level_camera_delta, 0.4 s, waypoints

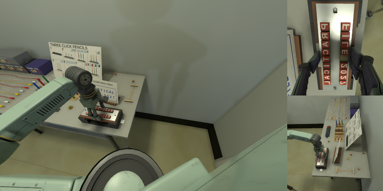R -248 490 312, -1 100 0, -19 0 -98, 65. Base. Camera 1345, 0 75 66, 100 0 0

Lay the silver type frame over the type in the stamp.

R500501500500500499510 B500500500
